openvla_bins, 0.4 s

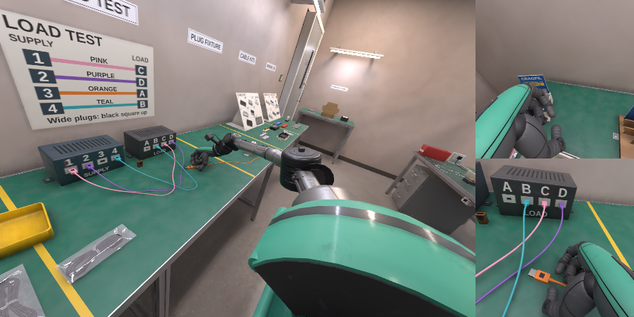R -198 43 766, -54 84 11, -61 -47 64, 11, tips 18 28 106, 18 65 108, 6 43 74, -10 40 66, -21 39 59. L -554 56 -136, -24 58 78, 97 12 21, 4, tips 17 -33 107, 18 -61 107, 6 -43 74, -10 -40 66, -22 -39 59. Base. Head -59 21. Camera 423, 21 -87 -46

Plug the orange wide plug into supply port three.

128 128 128 128 128 128 12 128 131 128 128 124 128 128 128 128 128 128 128 128 128 128 128 128 128 128 128 128 12 128 128 128 128 128 128 128 128 128 128 128 128 128 128 128 128 128 128 128 128
